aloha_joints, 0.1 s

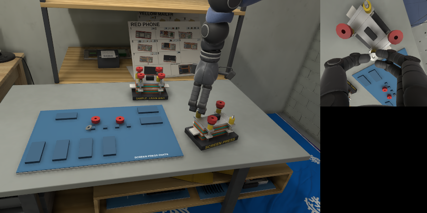R joints 118 45 -122 127 -69 8 48, 613 -244 111, 1 0 -100, -50 87 -1, 10, tips 0 -19 159, 15 14 160, -15 13 160. Torso joints 634. Base. Camera 170 296 522, 66 -54 -52, -60 -80 7
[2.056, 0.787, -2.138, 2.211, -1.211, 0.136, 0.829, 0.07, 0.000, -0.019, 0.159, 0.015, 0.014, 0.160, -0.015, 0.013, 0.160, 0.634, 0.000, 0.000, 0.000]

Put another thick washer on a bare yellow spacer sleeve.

[2.047, 0.786, -2.140, 2.210, -1.207, 0.127, 0.829, 0.00, 0.000, -0.015, 0.158, 0.015, 0.011, 0.159, -0.015, 0.011, 0.159, 0.634, 0.000, 0.000, 0.000]
